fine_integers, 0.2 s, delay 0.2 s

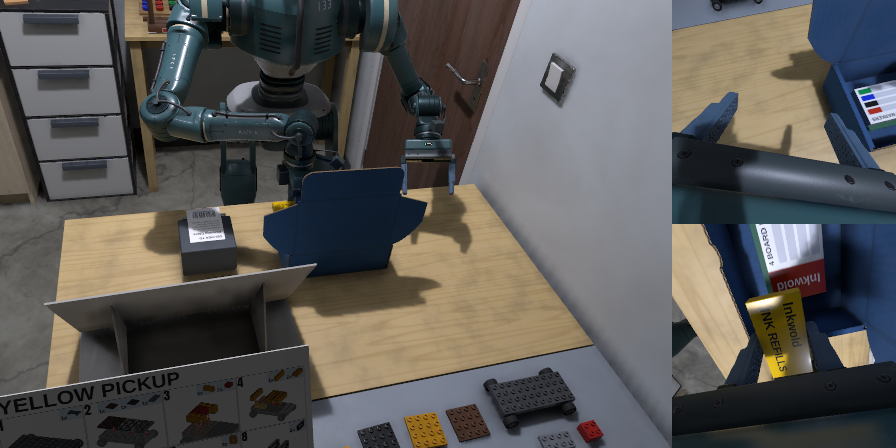R 445 -40 122, 5 -1 -100, 100 5 5, 48. L 439 286 152, 76 -13 -63, -32 -93 -20, 100. Base. Camera 1382 -255 926, -71 24 -66, 22 97 12
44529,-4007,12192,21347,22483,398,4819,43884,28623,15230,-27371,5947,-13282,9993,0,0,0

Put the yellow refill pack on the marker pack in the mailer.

46854,3992,11254,21570,22723,-46,3455,45461,31590,15920,-26457,2486,-16501,9993,-11,-3,0
